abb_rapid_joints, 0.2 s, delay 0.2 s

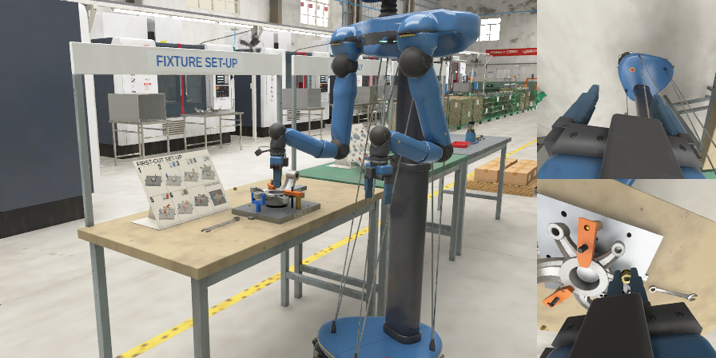R joints 1 -2 116 0 -113 -144, 412 -220 997, 1 0 -100, 60 80 1, 16. L joints 4 -31 141 0 -110 -4, 235 226 1013, 0 0 -100, 0 -100 0, 94. Torso joints 828. Base. Camera 1338 1571 1432, -43 -88 -20, -90 44 -1
T_ROB_R: MoveAbsJ [0.9,-2.2,115.7,0.2,-112.8,-144.1], vmax, fine, tool0;
T_ROB_R: g_MoveTo 16.1;
T_ROB_L: MoveAbsJ [3.8,-31.1,141.2,0.0,-110.1,-3.8], vmax, fine, tool0;
T_ROB_L: g_MoveTo 94.0;
Set_torso [827.9];
Set_base [0.0,0.0,0.0];

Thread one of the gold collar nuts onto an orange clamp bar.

T_ROB_R: MoveAbsJ [5.7,-13.8,127.3,0.1,-113.0,-165.1], vmax, fine, tool0;
T_ROB_R: g_MoveTo 0.0;
T_ROB_L: MoveAbsJ [3.8,-30.9,141.1,0.0,-110.2,-3.8], vmax, fine, tool0;
Set_base [-0.1,-0.1,0.0];
